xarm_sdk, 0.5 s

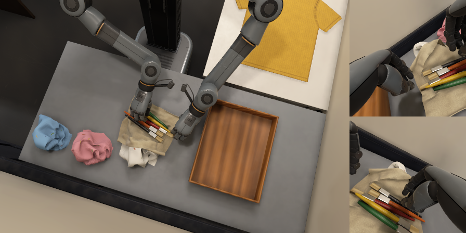R 553 162 94, 27 10 -96, 94 -25 24, 5, tips 17 36 124, 24 58 125, 6 57 125, -14 57 121. L 570 305 93, 20 -21 -96, -95 19 -24, 4, tips 17 -37 124, 24 -57 125, 6 -57 125, -13 -57 121. Base. Camera 729 349 1165, -19 -6 -98, -30 95 0
right.set_servo_cartesian([553.3, 161.6, 93.5, 165.8, -9.5, 77.6])
right.set_gripper_position(42)
right.move_thumb(16.9, 36.2, 123.7)
right.move_index(24.5, 57.6, 124.5)
right.move_middle(5.6, 57.3, 125.0)
right.move_ring(-13.5, 57.4, 120.8)
left.set_servo_cartesian([570.0, 305.1, 92.8, -166.0, -9.5, -103.4])
left.set_gripper_position(34)
left.move_thumb(16.6, -36.6, 123.5)
left.move_index(24.4, -57.1, 124.6)
left.move_middle(5.6, -56.9, 124.6)
left.move_ring(-13.5, -57.4, 121.0)
base.move(0.0, 0.0, 0.0)

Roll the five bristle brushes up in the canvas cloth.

right.set_servo_cartesian([550.2, 161.5, 95.7, 165.6, -9.6, 77.6])
right.set_gripper_position(44)
right.move_thumb(16.8, 36.6, 123.7)
right.move_index(24.9, 57.6, 124.5)
right.move_middle(5.6, 57.8, 125.1)
right.move_ring(-13.8, 56.7, 120.8)
left.set_servo_cartesian([567.1, 305.0, 95.1, -165.8, -9.4, -103.5])
left.set_gripper_position(33)
left.move_thumb(16.6, -36.4, 123.6)
left.move_index(24.1, -56.5, 124.5)
left.move_middle(5.6, -57.0, 124.6)
left.move_ring(-13.4, -57.5, 121.0)
base.move(-59.1, 0.0, 0.1)
